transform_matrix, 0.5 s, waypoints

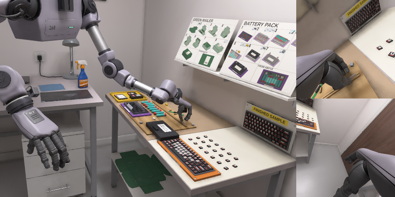R 419 -479 215, 0 0 -100, 100 0 0, 96, tips 15 -12 123, 26 105 124, 5 106 125, -16 106 122, -40 102 103. L 600 366 46, 5 5 -100, -68 -73 -7, 13, tips 15 -33 124, 22 -61 125, 5 -61 125, -11 -40 66, -27 -38 59. Base. Camera 879 -929 593, -35 88 -32, 92 38 6
right matrix: 0.000 1.000 0.000 0.419 1.000 0.000 0.000 -0.479 0.000 0.000 -1.000 0.215; gripper: 0.096; thumb: 0.015 -0.012 0.123; index: 0.026 0.105 0.124; middle: 0.005 0.106 0.125; ring: -0.016 0.106 0.122; little: -0.040 0.102 0.103
left matrix: 0.728 -0.685 0.046 0.600 -0.686 -0.725 0.055 0.366 -0.004 -0.071 -0.997 0.046; gripper: 0.013; thumb: 0.015 -0.033 0.124; index: 0.022 -0.061 0.125; middle: 0.005 -0.061 0.125; ring: -0.011 -0.040 0.066; little: -0.027 -0.038 0.059
base: 0.000 0.000 0.000

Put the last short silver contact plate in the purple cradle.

right matrix: 0.000 1.000 0.000 0.419 1.000 0.000 0.000 -0.479 0.000 0.000 -1.000 0.216
left matrix: 0.734 -0.678 0.054 0.601 -0.680 -0.732 0.053 0.366 0.003 -0.075 -0.997 0.030; ring: -0.012 -0.040 0.065
